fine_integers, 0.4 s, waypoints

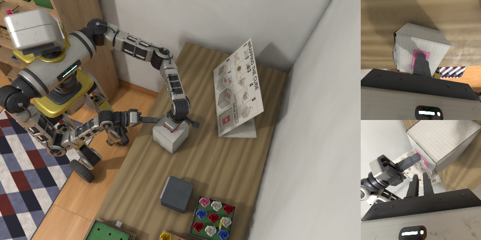R 444 111 170, 64 70 -33, -47 0 -88, 12. L 526 151 137, -14 1 -99, -3 -100 0, 0. Base. Camera 872 -334 1290, -26 41 -88, 80 60 4
44437,11128,17043,-16393,10007,-2599,1223,52593,15063,13728,-31300,539,2207,0,0,0,0

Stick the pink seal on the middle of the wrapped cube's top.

41210,6750,20490,-16393,10004,-2594,1223,49070,15163,14039,-31325,535,1783,0,9,1,3
